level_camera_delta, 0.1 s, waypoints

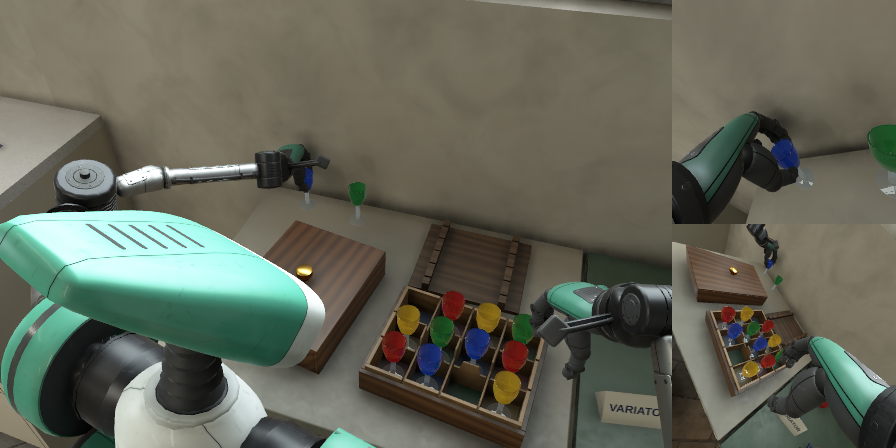R 269 636 458, 0 100 0, -19 0 98, 53, tips 15 13 124, 24 80 125, 7 81 125, -10 41 66, -21 39 59. L -99 798 1061, 21 92 32, 0 33 -94, 34, tips 15 -20 124, 24 -69 125, 7 -69 125, -10 -40 66, -22 -39 59. Base. Camera 880, -2 66 75, 100 4 0

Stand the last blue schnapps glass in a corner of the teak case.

R501500500500499500499t500500500i500500500m500500500l500500500 L500481500500500501484t501489499i499504499m499503499r500500496l501500498 B500500500
